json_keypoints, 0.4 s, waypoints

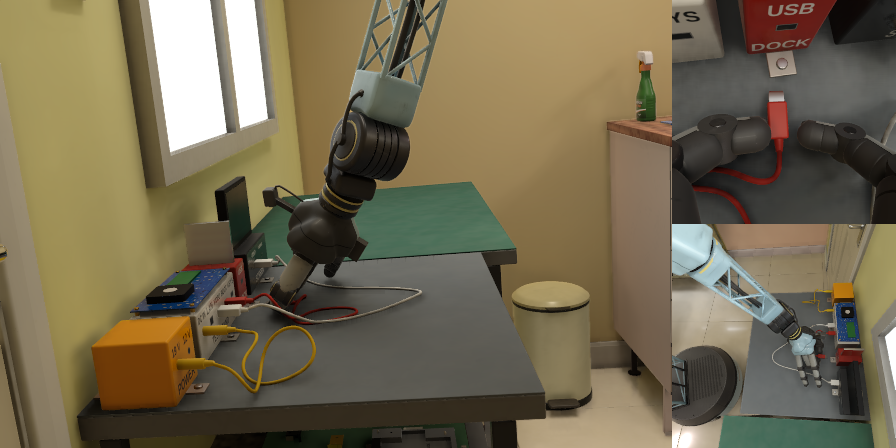R 857 -253 810, 44 -40 -81, -53 -84 13, 19, tips 0 -22 157, 30 124 157, 0 20 160, -30 124 157. Camera 1006 782 1126, -22 -96 -20, -97 24 -10
{"arm": {"points": [804.3, -205.9, 907.2, 867.1, -237.2, 808.0, 846.8, -269.7, 812.9], "thumb": [0.0, -21.8, 157.3], "index": [30.3, 124.2, 157.5], "middle": [0.0, 20.2, 160.0], "ring": [-30.3, 124.2, 156.7]}}

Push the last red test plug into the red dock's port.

{"arm": {"points": [789.1, -198.4, 895.6, 864.1, -234.3, 807.0, 844.8, -267.3, 812.4], "thumb": [0.0, -21.4, 157.6], "index": [30.3, 124.4, 157.5], "middle": [0.0, 19.3, 160.1], "ring": [-30.3, 124.5, 156.5]}}
